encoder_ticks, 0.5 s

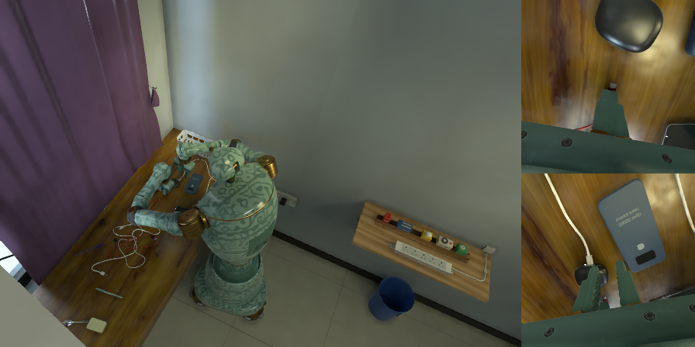R joints 73 16 -67 94 109 -125 10, 492 -31 334, -2 8 -100, -97 -24 0, 22. L joints 75 27 -78 95 102 -111 28, 498 103 278, 0 0 -100, -96 -28 0, 0. Torso joints 247. Base. Camera -570 743 2120, 35 -50 -80, -71 -69 12
2880,2230,1286,3117,3290,624,2157,22,2897,2350,1160,3134,3210,782,2369,0,247,0,0,2048

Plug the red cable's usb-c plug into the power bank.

2880,2230,1286,3117,3290,624,2156,22,2922,2372,1155,3172,3246,766,2425,22,247,0,0,2048
